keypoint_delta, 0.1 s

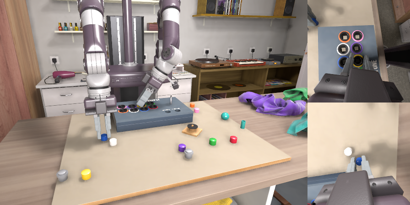R -162 317 566, 4 99 -13, -96 1 -28, 19. L -53 277 764, -54 84 -1, -3 0 100, 30. Base. Camera 353, 0 34 94, 100 0 0

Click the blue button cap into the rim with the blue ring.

R500500500481500495518500506 L500498500500499471498499530 B500500500
